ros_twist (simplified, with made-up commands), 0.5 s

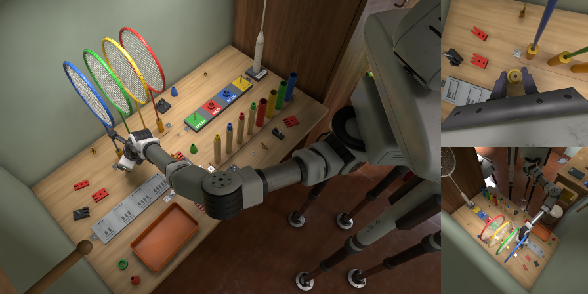R 918 -116 88, 48 -13 -87, -27 -96 0, 30. Base. Camera 574 429 1092, 0 -52 -85, -100 0 0

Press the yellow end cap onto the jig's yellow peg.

twist: {linear: {x: -0.164, y: -0.158, z: 0.057}, angular: {x: 0.00, y: 0.00, z: -0.10}}
gripper: {position: 0.020}
cmd_vel: {linear: {x: 0.000, y: 0.000}, angular: {z: 0.000}}
